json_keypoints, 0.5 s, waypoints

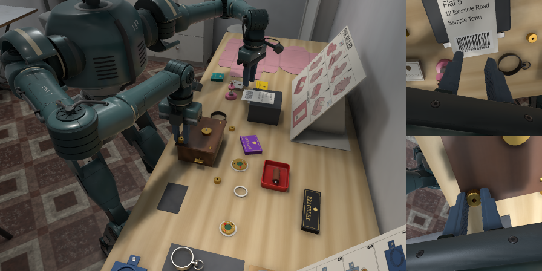R 333 12 85, 0 0 -100, 93 37 0, 18. L 338 357 134, 1 -1 -100, 4 -100 1, 30. Base. Camera 804 -472 646, -48 60 -63, 77 64 2
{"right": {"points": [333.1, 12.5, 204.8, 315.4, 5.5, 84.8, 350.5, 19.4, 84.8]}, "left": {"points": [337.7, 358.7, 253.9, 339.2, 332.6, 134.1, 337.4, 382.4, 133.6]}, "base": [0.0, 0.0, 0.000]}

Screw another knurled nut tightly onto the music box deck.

{"right": {"points": [333.0, 12.4, 204.9, 319.2, -10.2, 84.9, 346.5, 35.0, 84.8]}, "left": {"points": [337.9, 358.7, 254.2, 339.4, 332.6, 134.4, 337.7, 382.4, 133.9]}, "base": [-0.1, 0.0, 0.000]}
